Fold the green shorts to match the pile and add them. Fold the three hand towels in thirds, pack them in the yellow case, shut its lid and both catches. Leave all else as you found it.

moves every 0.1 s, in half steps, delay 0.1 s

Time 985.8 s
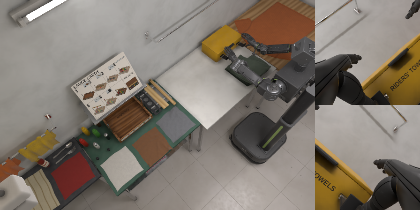C561 R659926636451566557457425550081t512495604i521614589m503620594r487614589l470600576e760892579 L619926601466566567529575441080t510503605i521387589m503381594r487385589l470400576e616857516

R498518499503500503500 L498518499
hold
hold
hold
hold
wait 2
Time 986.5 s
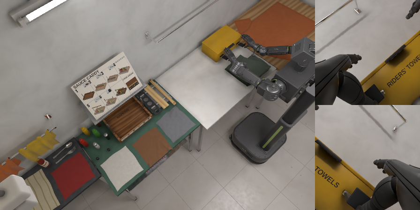C561 R658929636450564558458423549081t512495604i521614589m503620594r487614589l470600576e758895577 L619929602466564568529576442080t510503605i521387589m503381594r487385589l470400576e616863515

L498496499
hold
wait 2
R498498499 L498498499
R495500502 L495500502e496514494
R494500504 L494500504e493518491
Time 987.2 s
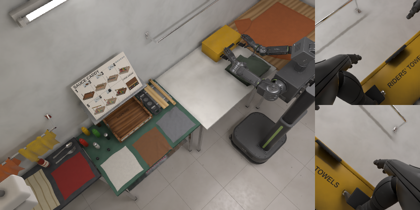C561 R658929637450564558458423549081t512495604i521614589m503620594r487614589l470600576e758895577 L619929602466564568529576442080t510503605i521387589m503381594r487385589l470400576e616863515

R493500506 L491500505e493522491
R493498506 L491500505e495518491
R491498505 L491500505e498518495
R491498505 L493498506t500501500e497516492
R491498505t502497500 L493498506t502503499e497516492
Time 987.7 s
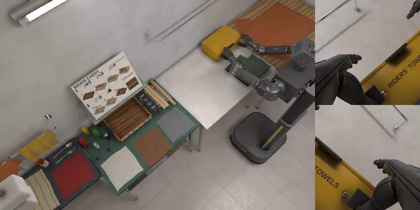C561 R657929638450564558458423549081t512494604i521614589m503620594r487614589l470600576e756895577 L617929604465565568529576442080t510504605i521387589m503381594r487385589l470400576e614866513

R494496504 L493496506t503502500e495514491
R494492504t504499500 L492492503t504501500e491510490
R497488503t507500500 L495488502e492508493
R497484501t505501500 L497486501t503498501e492506493
R497484501t502503501 L497486501t502497501e492506493
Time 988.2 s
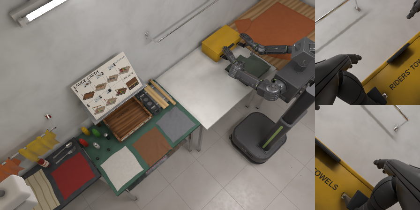C561 R656928639450564558458423549081t516489603i521614589m503620594r487614589l470600576e755895578 L616928605465565568529576442080t514510603i521387589m503381594r487385589l470400576e613868511

R496484500t498503501 L497486501t500497501e491506490
R495486502 L497486501t496497501e491506490
R495486502499500497500t497502501 L495486502501500498500t493496500e492506493
R495486502 L495486502t492496500e492504493
R494486504497500497500t497502501 L494486504498500499500t492496500e492504493
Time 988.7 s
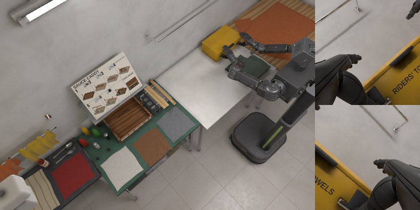C561 R655925640450565558457424549081t514490603i521614589m503620594r487614589l470600576e755893579 L616925606466565568529576442080t509508603i521387589m503381594r487385589l470400576e610869509

R494486504t495503500 L494488504498500499500t497498500e493504491
R494486504t493503500 L494488504498500499500t501500500e496506494
R494488504498500499500t491503499 L494488504498500499500t501501500e495506491
R494488504t493501499 L494488504t500501500e495506491
Rt501499500 L497492501498502499500t501501500
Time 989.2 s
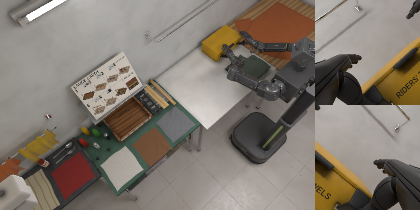C561 R654923641451566557457425550081t506492603i521614589m503620594r487614589l470600576e754892580 L614923607466566567530575441080t507508603i521387589m503381594r487385589l470400576e609869507

Rt500499500 L498494499t502501500
Rt501499500 Lt503501500
Rt503498500 Lt503502500
hold
Rt503499500 Lt500501500
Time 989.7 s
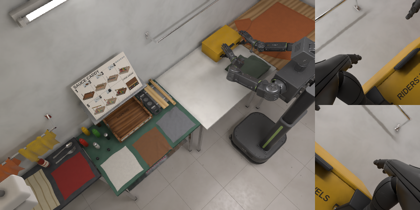C561 R654923642451567556457425551081t508489603i521614589m503620594r487614589l470600576e754891581 L614923607467567567530574440080t511510603i521387589m503381594r487385589l470400576e608869507

R498496499499500497500 L498496499t498500500
R497494501 L497494501498500499500
R494490504 L494490504t498500500e498506495
R494488504498500499500 L494490504e498510495
R493488506498500499500t503499500 L491490505499498497500t497499500e500510496
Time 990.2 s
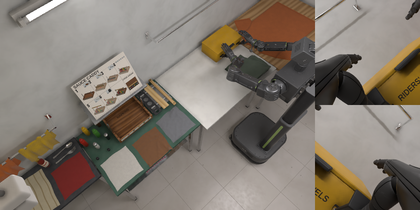C561 R653922643452568556456426551081t510489602i521614589m503620594r487614589l470600576e753890582 L614922608467568566530574439080t509511603i521387589m503381594r487385589l470400576e608870506

R493488506499500497500 L491490505t497498500e501502498
R493490506497500497500t503500500 L491490505496500499500t497498500e501498503
R491490505t503501501 L493490506t499498500
R491490505 L493490506496500499500t501499500
R491492505498500499500t503501501 L493492506t500499500
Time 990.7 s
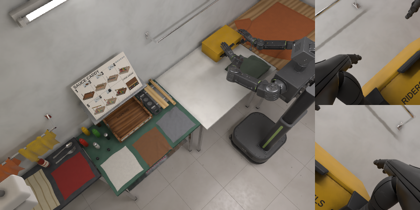C561 R652920644453569555455428553081t513488603i521614589m503620594r487614589l470600576e752889583 L612920610468569564531572438080t507510602i521387589m503381594r487385589l470400576e608870506

R491492505499500497500t501501500 L493492506t499500500
R493494506t496502500 L493494506498500499500
R493494506499500497500t491503500 L491494505t500501500
R493496506t490503500 L491496505t501501500
R493496506t496502500 L492496503t502501500
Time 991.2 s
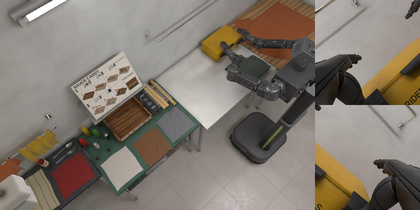C561 R650919646454571554454429553081t507490602i521614589m503620594r487614589l470600576e750888584 L611919612468570563532571437080t507511602i521387589m503381594r487385589l470400576e608869507

Rt502500500 Lt503500500
Rt502500500 L498498499
R499498497
hold
hold
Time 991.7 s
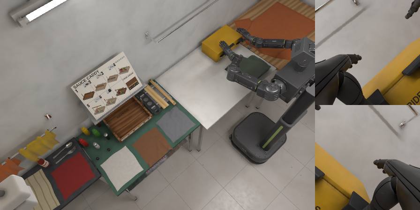C561 R650919647454571554454429553081t507489602i521614589m503620594r487614589l470600576e749888584 L610919612468570563532571437080t510512602i521387589m503381594r487385589l470400576e608869507

R498496499t501500500 L497498501t501500501
R495496502 L497496503
R494496504 L494496504t503501500
R493496506 L494494504t507500500
R494496504t501500500 L494496504t505499501
R494496504 L494496504
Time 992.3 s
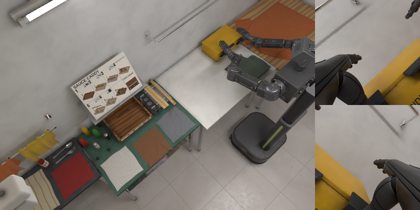C561 R649919648454571554454429553081t508488602i521614589m503620594r487614589l470600576e748888585 L609919614468570563532571437080t515513602i521387589m503381594r487385589l470400576e609869507

R495496502t501500501
R493496502 L497498503t497498500
R493496502t503500501 L497498501t491497500
R492498503t507500500 L495498502t487496499
R494498504
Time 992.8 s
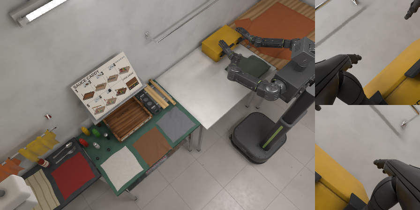C561 R647919649454571554454429553081t511487602i521614589m503620594r487614589l470600576e747888585 L608918615468571563532571437080t508511602i521387589m503381594r487385589l470400576e609869508

R495498502t504502501 L496496500t499499500
Rt500502501 Lt498500500
Rt494502500 L498498499t498500500
Rt493502500 L499498497t498500500
Rt493502500
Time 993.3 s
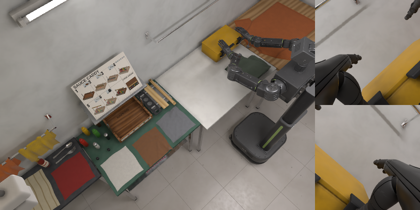C561 R647919650454571554454429553081t510488602i521614589m503620594r487614589l470600576e746888585 L608918615468570563532571437080t502510602i521387589m503381594r487385589l470400576e610869508

Rt499501500 Lt501500500
Rt502500500 Lt502500500
R498498499t502500500 L499498497
L498498499t501500500
R496496500 Lt499500500
R496496500 L497498501
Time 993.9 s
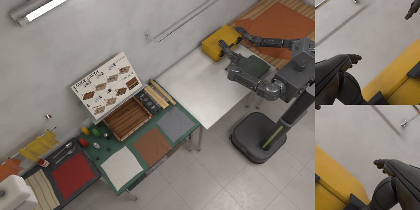C561 R647919650454571554454429553081t510488602i521614589m503620594r487614589l470600576e745888585 L607918615468570563532571437080t504511602i521387589m503381594r487385589l470400576e610869508

R495498502t501500501 Lt500500501
R495498502 L496498500t501500501
Rt503502501 L496498500t504500501
Rt507502501 Lt508500501
Lt509500501
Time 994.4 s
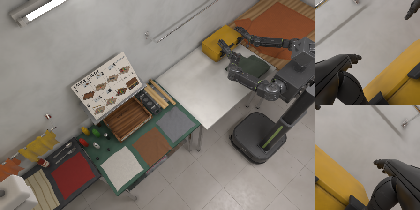C561 R646918651454571554454429554081t511485601i521614589m503620594r487614589l470600576e745888585 L607918616468571563532571437080t507513602i521387589m503381594r487385589l470400576e610869508

Rt505503501 Lt509499501
Rt504503501 Lt505498501
Lt499497501
Rt502503502 L501498496t494497500
R504498491 L506498491t491497500
R510496485t503503502 L510498485t491497500
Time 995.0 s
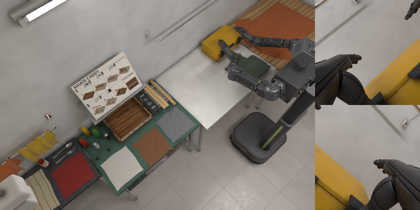C561 R646919651454571554453429553081t515484601i521614589m503620594r487614589l470600576e745888585 L607918616468570563532571437080t513512602i521387589m503381594r487385589l470400576e610869508

R515496478t500503501 L513496479t497498500e491492496
R516496476t494503500 L516496476
R518496475t492502500 L516496476t501500500
R518496477 L518496477t499500500
R518496477t497501500 L515496478t498500500
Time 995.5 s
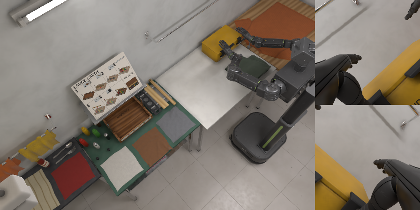C561 R649918647454571554454429553081t510489602i521614589m503620594r487614589l470600576e750888584 L610918612468570563532571437080t507510602i521387589m503381594r487385589l470400576e608868507

R518496475 L516496476
R523494470498500499500 L521494474498500499500
R529492466 L526494467
R530492462496500499500e534482501 L530492462496500499500t501500500e487488490
R530490462497500497500 L531492461497500497500e487486490
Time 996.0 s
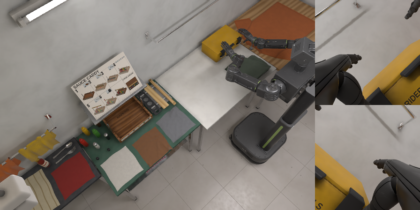C561 R654917641454571553454430554081t508489602i521614589m503620594r487614589l470600576e756886584 L614917607468571563532571437080t505510602i521387589m503381594r487385589l470400576e605867504

R531492461497500497500 L531490461
R528492462497500497500 L530492462496500499500
R522494472 L520494471496500499500t499500500
hold
hold
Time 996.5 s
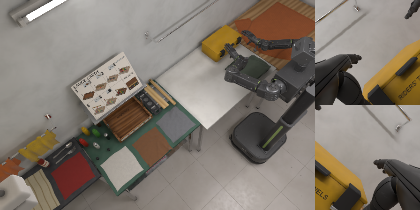C561 R659916635456573552453432555081t508489602i521614589m503620594r487614589l470600576e762883583 L620916601469573561533569435080t506510602i521387589m503381594r487385589l470400576e603865503

hold
Lt501500500
hold
R499488497497500497500t505495498i497480513m500476509r503481510l506494506 L497488497496500499500t508507498i497518512m500523508r502516509l506507506
R498470499490500492500t505489495i497488508m500483505r503489506l506498502 L493472495490496494500t507512495i497512508m500516505r503512506l506502502
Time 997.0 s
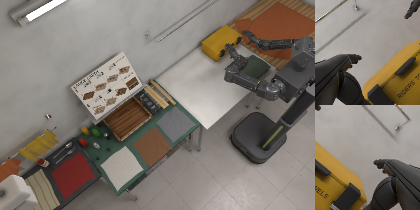C561 R660916635456573552452432556081t508489602i521614589m503620594r487614589l470600576e763883583 L620916600469573561533568435080t506510602i521387589m503381594r487385589l470400576e603865503

R498454499485500488500t503485491i498498500m500493497r502500498l503503496 L488456493484494492500t504516491i498501499m500506497r502501498l503496496
R498446499483500484500t501484488i499511490m500508490r501506494l499508491 L487446490479494487500t502515488i499491491m500494491r501495494l500493492e483448495
R499444497481500484500i500511491r500505494l498507492 L485444490479494487500i500492493m500493492r500493494e486440499
R499442497481500484500i500507493r500504495 L487442490477494487500r500496496l499496496
R499442497481500484500i500501498l499503496 L487442490477492489500
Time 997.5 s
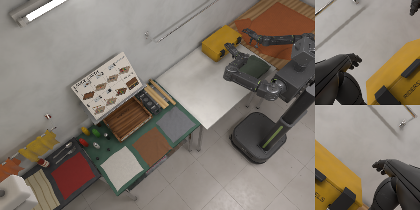C561 R660907635463582543447443563081t512469589i518610591m504610591r490608590l475603573e762874588 L618907599473582550540557428080t513530590i518390590m503391592r489391589l475398574e599855502

R498442499481500484500 L485442490477492489500t500501500
R498442499481500484500i500499500 L485442490479492487500
R498442499481498484500 L485444490479494487500l500499499
R499452497484498487500 L488452491483496489500
L494470493488496493500
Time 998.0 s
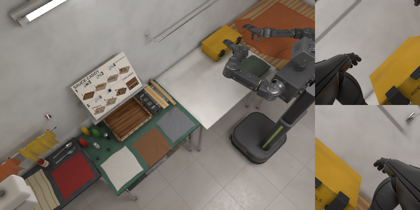C561 R660896635473591531441459569081t512469589i518610590m504610591r489611587l474604571e760865591 L615896597478591535548541423080t513531589i518390590m503390591r489389587l474394569e597844500

R499486497495500496500 L498484495494498498500e502482501
hold
hold
hold
B499500500
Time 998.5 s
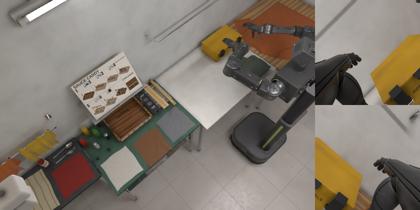C561 R660894635476593528440463570081t512469589i518610590m504610591r489611587l474604571e759864592 L615894597480593532550538422080t513531589i518390590m503390591r489389587l474394569e598842500

B493500500
B481500500
B467500500
B455500500
B445500500
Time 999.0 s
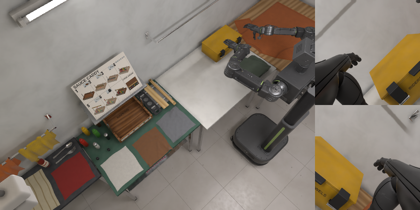C561 R665894628476593528440463571081t512469589i518610590m504610591r489611587l474605571e768864582 L620894590480593531550537422080t513531589i518390590m503390591r489389587l474394569e605842491

R503496493 B438500500
B436500501
B437500501
B442500500
B449500500
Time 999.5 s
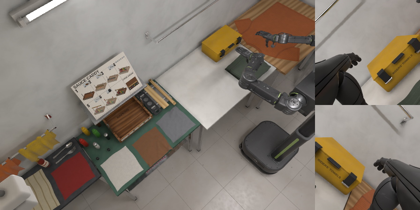C561 R687894603475593528440463570081t512469589i518610590m504610591r489611587l474605570e788864558 L642893564479593532550538422080t513531589i518390590m503390591r489389587l474394569e627842466

B459500500
B471500500
B485500500
hold
hold
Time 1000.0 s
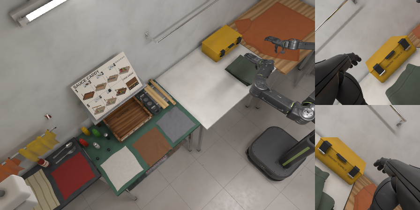C561 R697893590475593528440462570081t512469589i518610590m504610591r489611587l474605570e796864548 L652893552479593532550538422080t513531589i518390590m503390591r489389587l474394569e635842457

hold
L502496494
hold
hold
hold
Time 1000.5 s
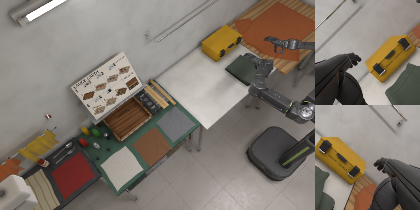C561 R697894591475593528440463570081t512469589i518610590m504610591r489611587l474605570e797864548 L652893553479593532550538422080t513531589i518390590m503390591r489389587l474394569e635842457

hold
hold
hold
hold
hold
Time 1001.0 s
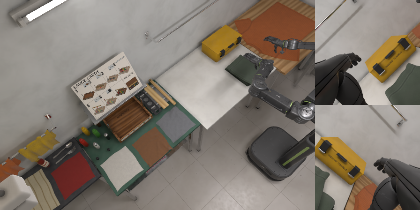C561 R697894591475593528440463570081t512469589i518610590m504610591r489611587l474605570e797864548 L652894553480593532550538422080t513531589i518390590m503390591r489389587l474394569e635842457

hold
hold
hold
hold
hold
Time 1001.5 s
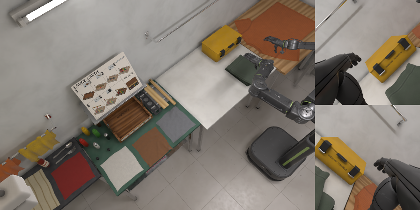C561 R697894591475593528440463570081t512469589i518610590m504610591r489611587l474605570e796864548 L652894553480593532550538422080t513531589i518390590m503390591r489389587l474394569e635842457

hold
hold
hold
hold
hold
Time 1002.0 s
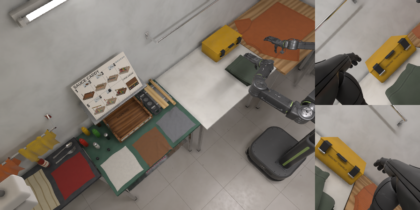C561 R697894591475593528440463570081t512469589i518610590m504610591r489611587l474605570e796864548 L652893553480593532550538422080t513531589i518390590m503390591r489389587l474394569e635842457

done
